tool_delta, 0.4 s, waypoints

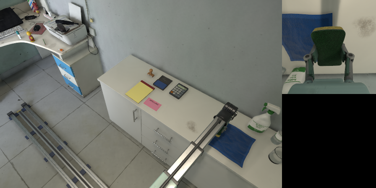R 530 1131 626, 0 100 0, -77 0 64, 55. Base. Camera 1648, -1 77 64, 100 1 0

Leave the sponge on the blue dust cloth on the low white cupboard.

R500501500500500501497 B471500500
